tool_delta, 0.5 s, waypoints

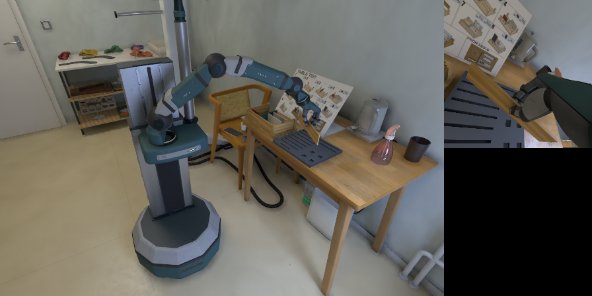R 421 581 1070, -1 100 0, 99 1 10, 1, tips 15 39 124, 23 55 125, 7 55 125. Base. Camera 1475, -1 56 83, 100 2 0

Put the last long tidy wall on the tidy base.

R705483499504500469499t501517493i498492497m499491495 B500500500
